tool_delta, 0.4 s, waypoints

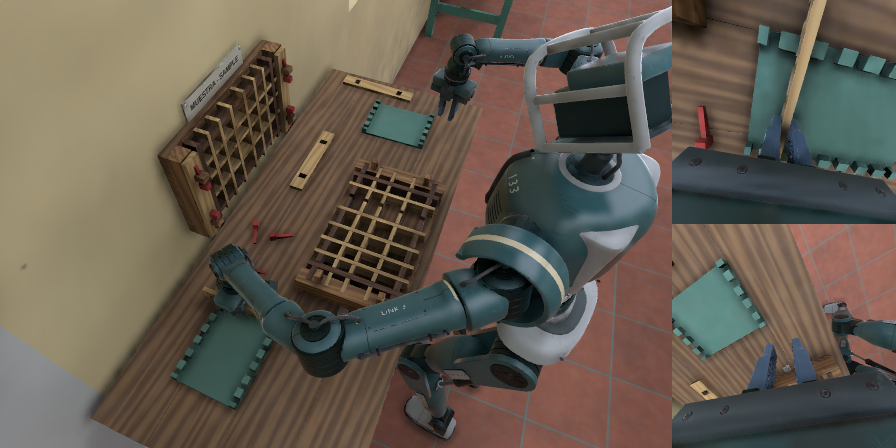R 333 867 1027, 0 100 0, 79 0 -62, 22. L -212 1001 474, 0 100 0, -41 0 -91, 10. Base. Camera 1039, 1 81 59, 100 -1 0

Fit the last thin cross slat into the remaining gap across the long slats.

R500500500 L500500493500500500490 B500500500
